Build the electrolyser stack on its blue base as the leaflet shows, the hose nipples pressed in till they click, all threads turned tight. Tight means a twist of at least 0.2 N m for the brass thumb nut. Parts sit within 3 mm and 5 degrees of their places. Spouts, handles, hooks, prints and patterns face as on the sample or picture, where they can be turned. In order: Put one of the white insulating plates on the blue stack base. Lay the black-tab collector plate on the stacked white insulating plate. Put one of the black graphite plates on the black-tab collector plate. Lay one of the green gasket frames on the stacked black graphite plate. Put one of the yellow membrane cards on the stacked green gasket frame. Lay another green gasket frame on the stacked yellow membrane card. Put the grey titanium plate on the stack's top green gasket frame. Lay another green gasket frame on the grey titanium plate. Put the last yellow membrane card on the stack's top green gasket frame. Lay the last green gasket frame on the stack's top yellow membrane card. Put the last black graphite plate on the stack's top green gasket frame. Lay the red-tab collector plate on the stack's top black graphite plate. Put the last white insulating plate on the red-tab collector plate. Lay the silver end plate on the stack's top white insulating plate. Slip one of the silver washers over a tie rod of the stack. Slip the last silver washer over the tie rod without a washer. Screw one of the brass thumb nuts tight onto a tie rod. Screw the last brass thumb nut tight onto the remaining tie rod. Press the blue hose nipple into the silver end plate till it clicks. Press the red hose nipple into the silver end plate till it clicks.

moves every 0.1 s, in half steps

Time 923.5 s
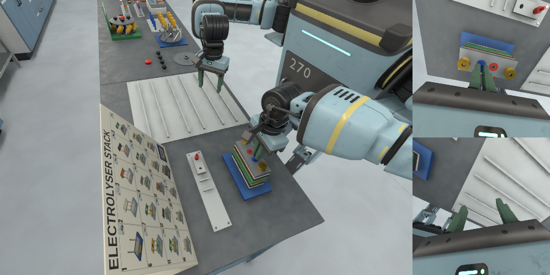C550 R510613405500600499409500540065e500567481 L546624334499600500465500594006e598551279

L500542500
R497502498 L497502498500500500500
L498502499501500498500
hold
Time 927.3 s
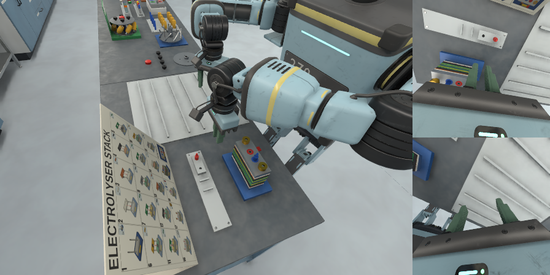C550 R510614405500600499409500540065e500567481 L513619345500600501464500593016e575552300

L432566521
L453568514
L473560507
L486548504
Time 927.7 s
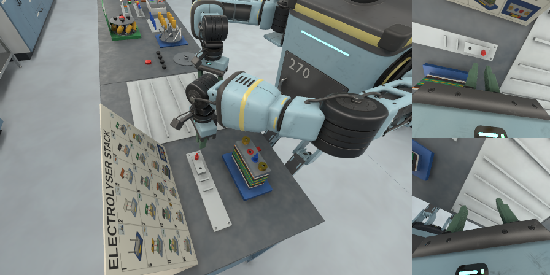C550 R509614405500600499409500540065e500567481 L502632349500600500464500593016e568562310

L492536502e493514512
L495528501
L496518500
L498514499
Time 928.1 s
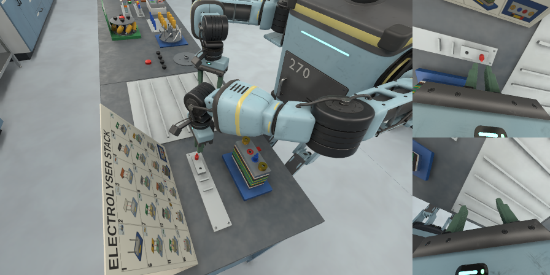C550 R510614405500600499409500540065e500567481 L501638349500600500464500593016e567565312

hold
L499502502
hold
hold
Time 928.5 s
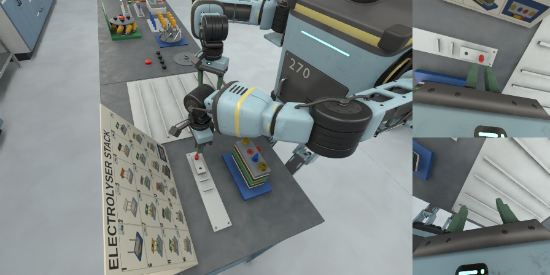C550 R510614405500600499409500540065e500567481 L501639350500600500464500593016e567565313

hold
L497510498
L492520498
L492530498
L494534499
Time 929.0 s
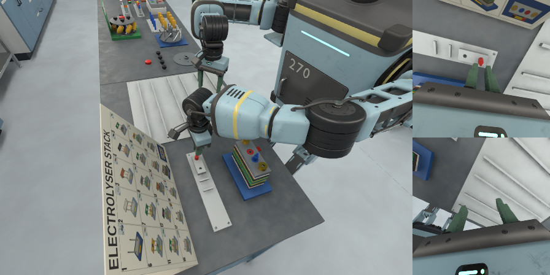C550 R510614405500600499409500540065e500567481 L499643349500600500464500593016e566568314

L498530499
L500520500
L500510500
hold
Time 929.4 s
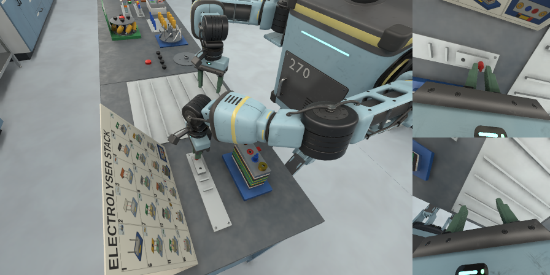C550 R510614405500600499409500540065e500567481 L499648349500600500464500593016e566571315

hold
L500500500501500498484
hold
hold
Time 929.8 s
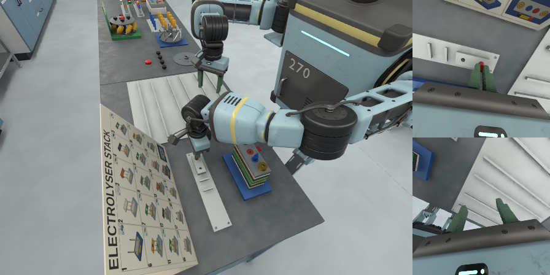C550 R510614405500600499409500540065e500567481 L499648349500600501464500593006e566571315

hold
L500498500
L500488500
L500472500
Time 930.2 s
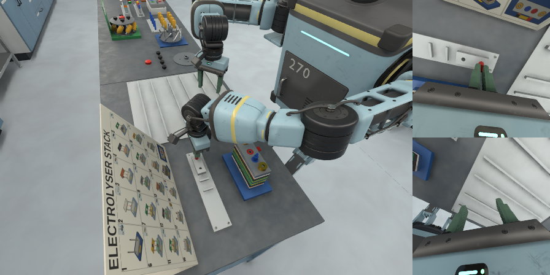C550 R510614405500600499409500540065e500567481 L499646349500600501464500593006e566571315

L503452499
L508436498e506456482
L525418493e516442465
L547410490e529438450
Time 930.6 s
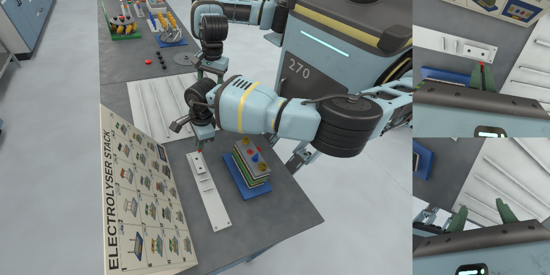C550 R509614405500600499409500540065e499567481 L503631348500600500464499593006e567562311

L572420488500500500500e544442436
L590436485
L601452482
L603458481
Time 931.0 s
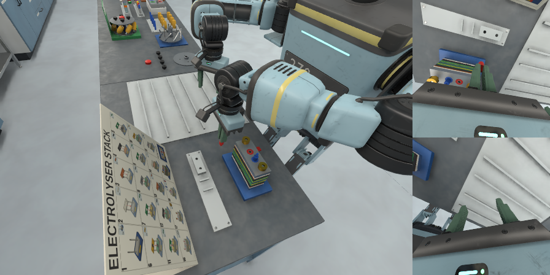C550 R510614405500600499409500540065e500567481 L522618345499600501464499593006e578551296

L600472484
L590486485e555480453
L572496488
L552500491
